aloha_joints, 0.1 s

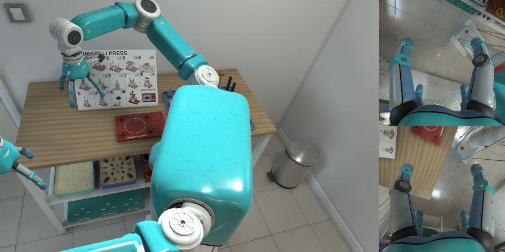R joints 112 56 -85 94 -63 91 151, 453 -171 377, 0 0 -100, 0 100 0, 126, tips 0 -73 123, 72 0 123, 0 72 123, -72 0 123. L joints 98 57 -60 93 -72 109 -28, 450 207 409, 0 0 -100, 0 -100 0, 126, tips 0 73 123, 73 0 123, 0 -73 123, -73 0 123. Torso joints 484. Base. Camera 58 460 973, 0 -68 -73, -98 -13 12
[1.708, 0.989, -1.046, 1.622, -1.253, 1.904, -0.486, 1.00, 0.000, 0.073, 0.123, 0.073, 0.000, 0.123, 0.000, -0.073, 0.123, -0.073, 0.000, 0.123, 1.954, 0.970, -1.488, 1.640, -1.096, 1.595, 2.628, 1.00, 0.000, -0.073, 0.123, 0.072, 0.000, 0.123, 0.000, 0.072, 0.123, -0.072, 0.000, 0.123, 0.484, 0.000, 0.000, 0.000]

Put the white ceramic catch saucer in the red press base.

[1.708, 0.986, -1.047, 1.616, -1.255, 1.905, -0.489, 1.00, 0.000, 0.073, 0.123, 0.073, 0.000, 0.123, 0.000, -0.073, 0.123, -0.073, 0.000, 0.123, 1.952, 0.968, -1.489, 1.635, -1.097, 1.596, 2.624, 1.00, 0.000, -0.073, 0.123, 0.072, 0.000, 0.123, 0.000, 0.072, 0.123, -0.072, 0.000, 0.123, 0.484, 0.001, 0.002, -0.029]
